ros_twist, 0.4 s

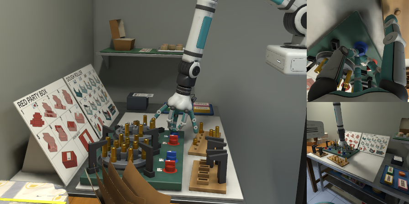R 535 55 76, 20 1 -98, -6 100 0, 6, tips 0 -10 145, 93 -30 144, 6 11 144, -7 9 145, -90 -29 145. Base. Camera 497 1464 525, 8 -97 -24, -100 -9 2

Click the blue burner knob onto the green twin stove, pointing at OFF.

twist: {linear: {x: 0.001, y: 0.000, z: -0.007}, angular: {x: 0.00, y: 0.00, z: 0.00}}
gripper: {position: 0.000}
thumb: {thumb_x: 0.000, thumb_y: 0.000, thumb_z: 0.000}
index: {index_x: 0.000, index_y: 0.000, index_z: 0.000}
middle: {middle_x: 0.004, middle_y: -0.002, middle_z: 0.000}
ring: {ring_x: 0.000, ring_y: 0.000, ring_z: 0.000}
little: {little_x: 0.000, little_y: 0.000, little_z: 0.000}
cmd_vel: {linear: {x: 0.000, y: 0.000}, angular: {z: 0.000}}
